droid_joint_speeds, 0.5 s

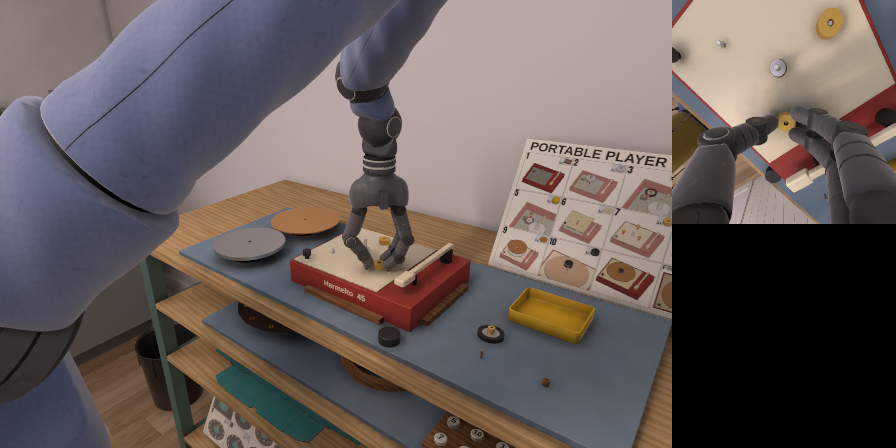R joints 136 27 -140 116 -50 26 -148, 696 -181 89, -1 1 -100, 74 -67 -1, 14, tips 0 -19 176, 15 17 177, -15 17 177. Torso joints 566. Base. Camera 29 -657 506, 69 61 -39, 65 -76 -3

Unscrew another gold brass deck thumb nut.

[-0.18, 0.15, 0.31, -0.03, -0.33, -0.07, 1.51, 0.87, 0.000, -0.013, 0.003, 0.000, 0.008, 0.001, 0.000, 0.011, 0.002, 0.000, 0.000, 0.000, 0.000]
